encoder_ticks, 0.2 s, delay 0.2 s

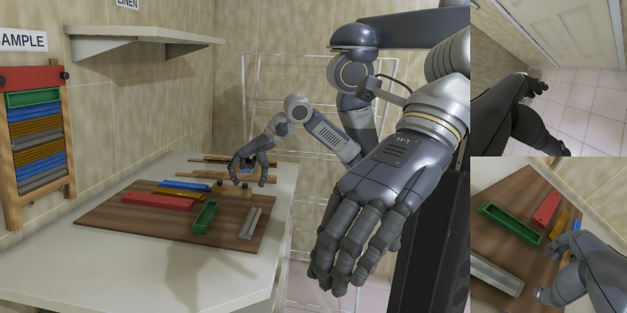R joints 36 -15 -18 141 -18 -91 18, 306 -313 92, 0 0 -100, 72 -69 0, 52, tips 15 13 124, 24 80 125, 6 80 125, -10 41 66, -22 39 60. L joints 46 63 -57 106 43 -97 34, 522 219 221, 0 0 -100, -100 0 0, 96, tips 15 12 123, 21 -106 124, 4 -106 125, -13 -107 122, -28 -104 102. Torso joints 630. Base. Camera 817 430 426, -51 -81 -28, -85 52 4
2458,1880,1843,3648,1838,1009,2248,52,15,13,124,24,80,125,6,80,125,-10,41,66,-22,39,60,2575,2766,1401,3252,2538,942,2440,96,15,12,123,21,-106,124,4,-106,125,-13,-107,122,-28,-104,102,630,0,0,2048

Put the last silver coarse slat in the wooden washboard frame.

2332,1938,1656,3549,1658,940,2510,52,15,13,124,24,80,125,6,81,124,-10,41,65,-21,39,59,2575,2766,1401,3253,2539,942,2440,96,15,12,123,21,-106,124,4,-106,125,-13,-107,122,-28,-104,102,630,0,0,2048
